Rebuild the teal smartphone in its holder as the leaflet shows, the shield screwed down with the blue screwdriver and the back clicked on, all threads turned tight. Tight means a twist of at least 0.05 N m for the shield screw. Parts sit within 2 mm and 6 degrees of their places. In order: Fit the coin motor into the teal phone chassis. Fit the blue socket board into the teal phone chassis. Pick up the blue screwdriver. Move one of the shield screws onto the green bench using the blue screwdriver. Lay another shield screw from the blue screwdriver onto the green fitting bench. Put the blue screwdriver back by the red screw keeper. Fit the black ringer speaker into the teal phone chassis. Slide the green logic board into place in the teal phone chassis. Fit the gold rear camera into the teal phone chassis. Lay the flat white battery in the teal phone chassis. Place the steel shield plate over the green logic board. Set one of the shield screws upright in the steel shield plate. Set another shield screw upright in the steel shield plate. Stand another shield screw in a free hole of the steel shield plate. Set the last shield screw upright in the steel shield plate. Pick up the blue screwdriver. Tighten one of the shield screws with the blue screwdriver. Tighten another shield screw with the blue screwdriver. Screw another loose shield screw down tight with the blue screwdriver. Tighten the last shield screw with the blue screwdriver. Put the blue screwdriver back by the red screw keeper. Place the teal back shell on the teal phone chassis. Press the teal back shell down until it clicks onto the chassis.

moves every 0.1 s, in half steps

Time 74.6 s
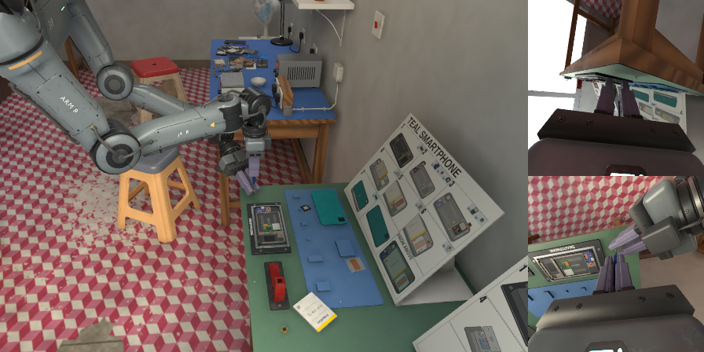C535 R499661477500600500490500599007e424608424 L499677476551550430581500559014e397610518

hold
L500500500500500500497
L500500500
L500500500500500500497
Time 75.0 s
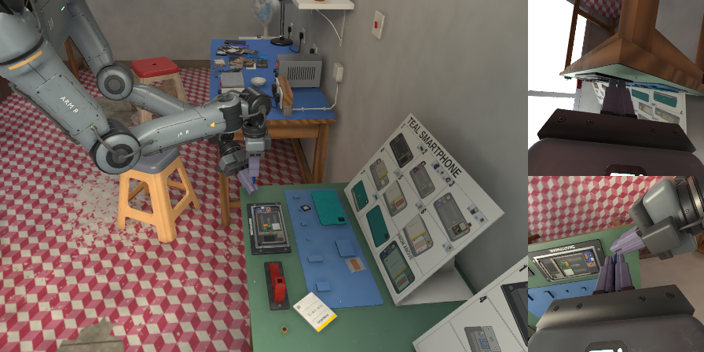C535 R499661477500600500490500599007e424608424 L499677476551550430581500559003e396610518

hold
hold
R500492500
R500486500
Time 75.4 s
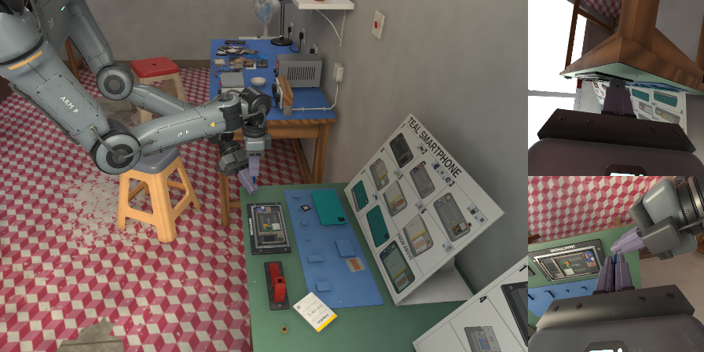C535 R499660477501600500490500599007e424608424 L499677476551550430581499559001e396610518

R500482500 L500504500500500500509
R500478500 L499506503
R499474503
R501472502 L499512503501498504500
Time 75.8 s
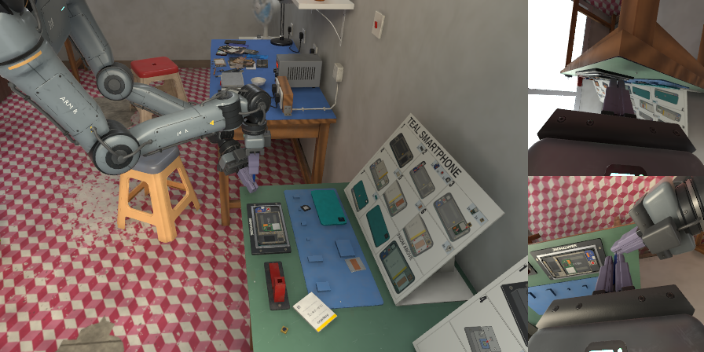C535 R498658476501600500490500599008e424608424 L499676476551549429581499558002e396610518

R501470502501500502506
R500478500
hold
L498500501
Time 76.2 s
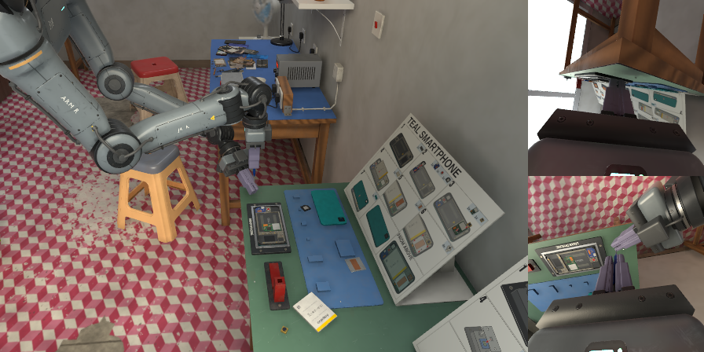C535 R498654476500600500490500599007e425608424 L499677476551550430581500559002e397610518

hold
hold
hold
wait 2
R505494477 L500498500
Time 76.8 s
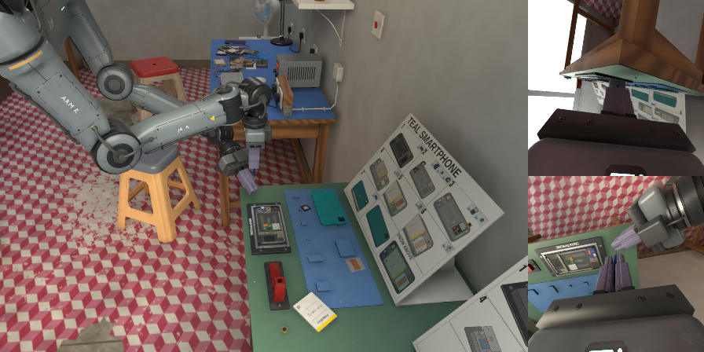C535 R498654476500600500490500599007e425608424 L499677477551550430581500559002e396610518

R509488452 L500496500
R515484432
R517480420 L501500497503500501500e501500489
R519478413 L500502500511500509500
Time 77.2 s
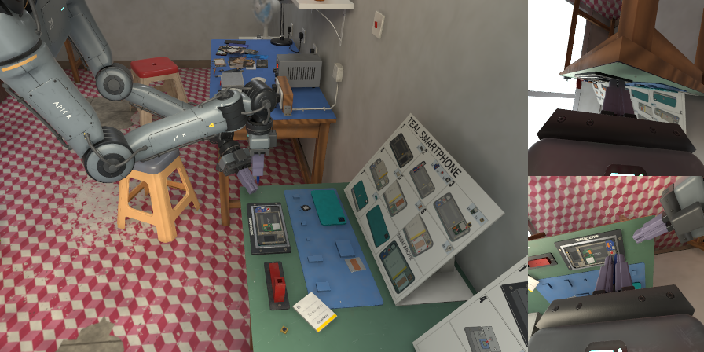C535 R502650460500600501490499599007e423610419 L499677476550552431581500559002e396610517

R518482409498500501500 L499504498523500518500
R518484409498504501500 L498506501531500521500
R519488407498514501500e493504486 L496506501531500523500e499500498
R518490405500536500500 L496504501531500523500
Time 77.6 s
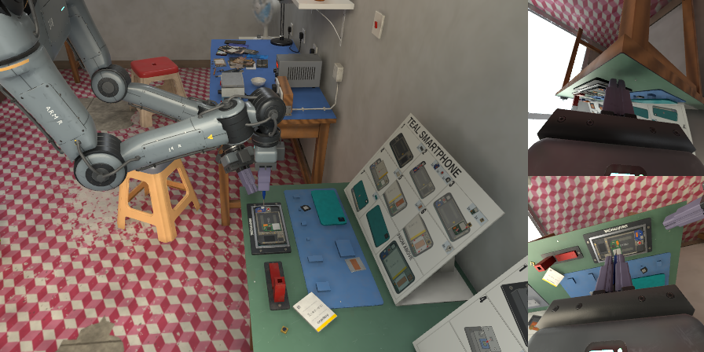C535 R506647439500600500498500600007e421611414 L498678477540573445581500559002e394611515

R518494403500558500500 L499504504531500523500e517494507
R518498399498566501500 L499504503531500523500
R518500399498568501500 L497504503531500523500
R519500401500566500500 L496504501531500521500
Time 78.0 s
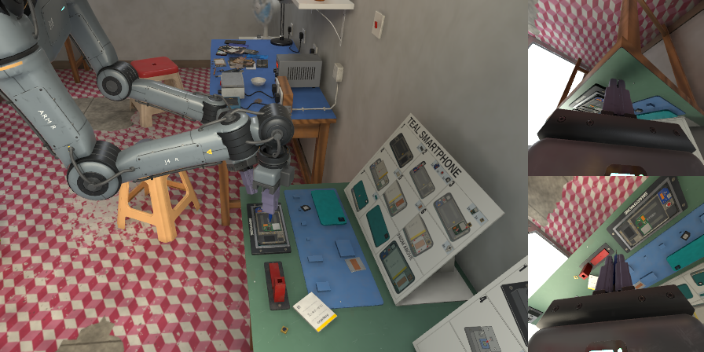C535 R509646417499600500547500588007e422612407 L498679477526590465581500559002e399609516

R518502399499566498500 L497502503531500521500
R518502399497566499500 L495500504529500524500
R517500401498564501500 L494502502529500524500
R516500412500558500500 L496502501529500522500
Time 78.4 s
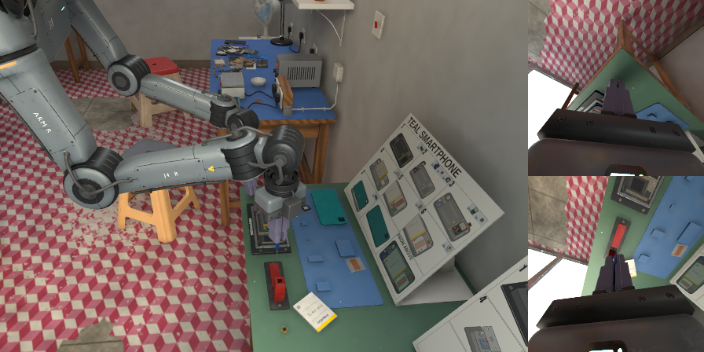C535 R513646395500600500584500555007e425611399 L497679478509599486581500559002e408604514

R515502427500548500500 L499502503525502517500
R509510452500530500500 L499508504514502510500
R502518476500514500500 L499514503506500504500
R498514494498506501500 L496512501
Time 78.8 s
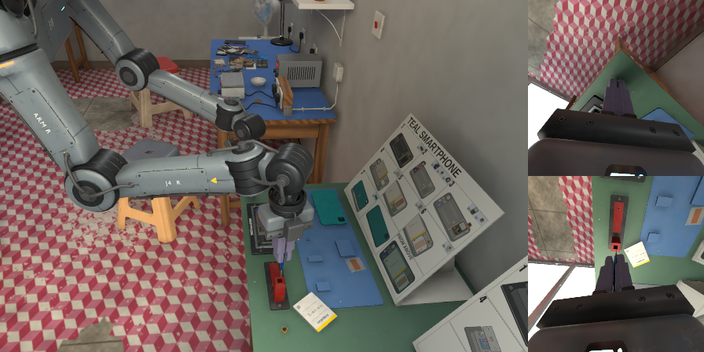C535 R515649386499600500593500537007e427609396 L497681478502600496581500559002e416599512

R500504500 L498508501
L502504499
L502502499499500498513
hold
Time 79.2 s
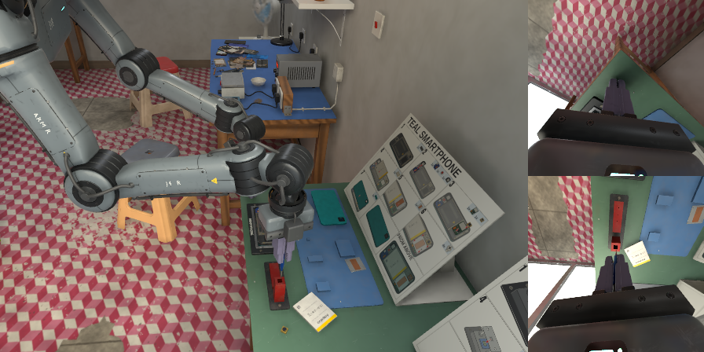C535 R515649386499600500593501536007e427609395 L497682478503600496581500559002e416599512

hold
hold
hold
hold
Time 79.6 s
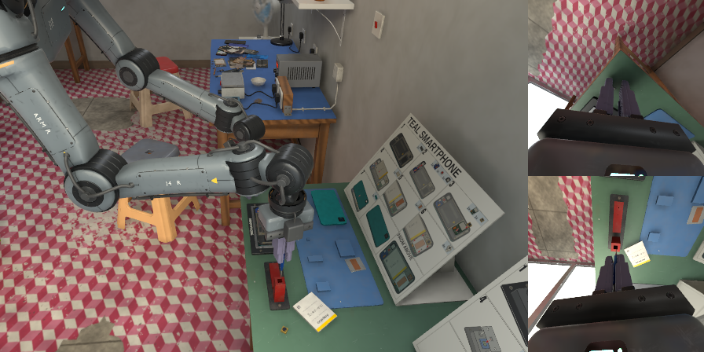C535 R515649386499600500593501536007e427609395 L497682478504600496581500559015e416599512

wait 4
L498500501
L498492501
L500484500
L502482499
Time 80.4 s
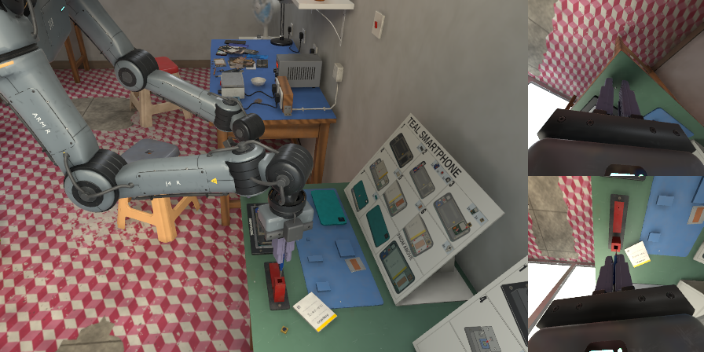C535 R515649386499600500593501536007e427609395 L496680478503600496581500559015e415599512

L500484500
L500490500
hold
hold
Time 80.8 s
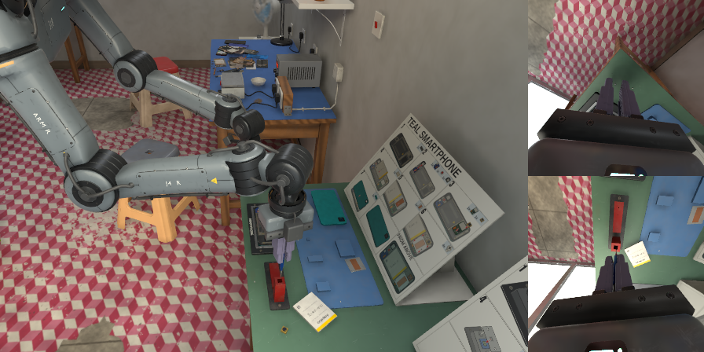C535 R515649386499600500593501536007e427609395 L497678478503600496581500559015e414600512

hold
hold
Le516490509
Le527482518
Le529480517
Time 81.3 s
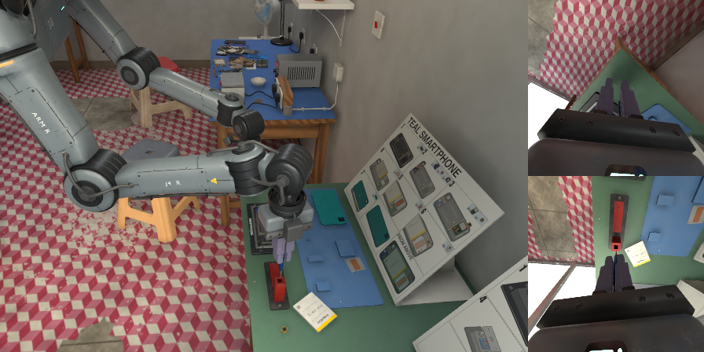C535 R515649386499600500593501536007e427609396 L497678478504600496581499559015e417598514

L500500500e529480516
Le530478513
Le531474511
Le532470508
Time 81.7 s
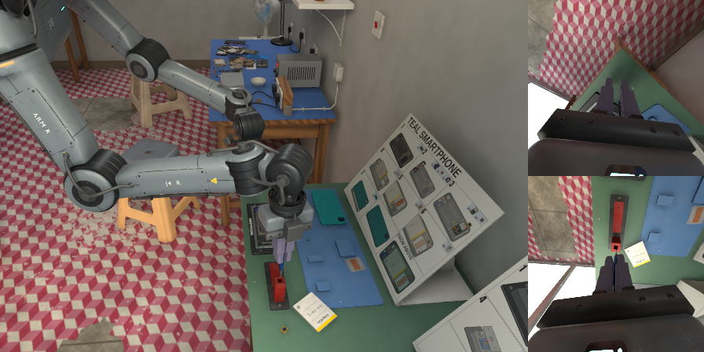C535 R515649386499600500593501536007e427609396 L497678478504600496581499559015e423593518

L500500500499500503500e534468505
Le531468504
Le528468501
Le525468500
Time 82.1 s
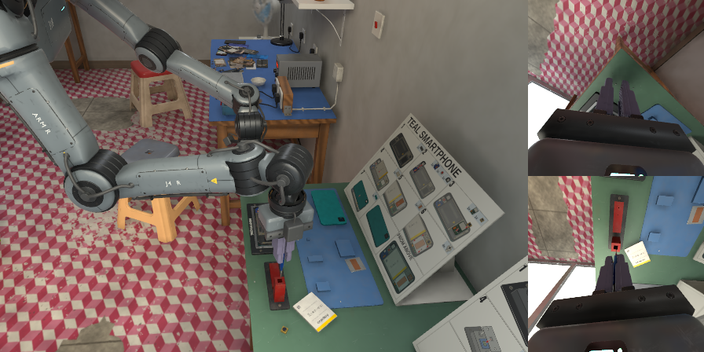C535 R515649386499600500593501536007e427609395 L497678478503600496581500559015e430586518

Le524470496
Le523468492
Le520468491
Le516474492
